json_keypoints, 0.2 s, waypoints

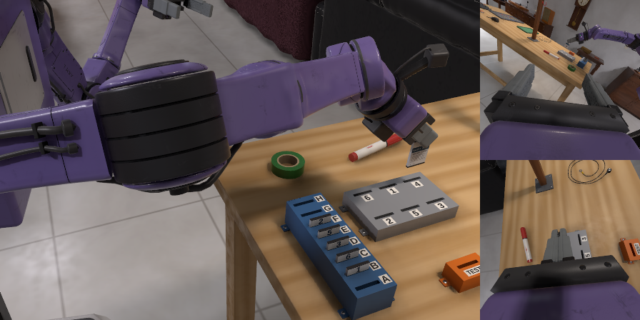R 725 -94 131, 72 19 -67, 21 -98 -5, 3. L 410 438 166, 61 -79 -7, -76 -61 22, 94. Camera 330 -683 547, 14 80 -58, 99 -17 1
{"right": {"points": [638.4, -116.6, 211.3, 722.5, -82.2, 132.0, 727.5, -104.9, 130.8]}, "left": {"points": [336.3, 531.9, 173.8, 366.5, 402.6, 178.0, 453.2, 472.4, 153.0]}}

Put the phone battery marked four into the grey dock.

{"right": {"points": [651.1, -100.2, 171.5, 737.0, -66.7, 94.0, 741.3, -86.3, 92.9]}, "left": {"points": [335.0, 530.0, 174.1, 367.2, 401.2, 178.4, 452.8, 472.2, 153.3]}}
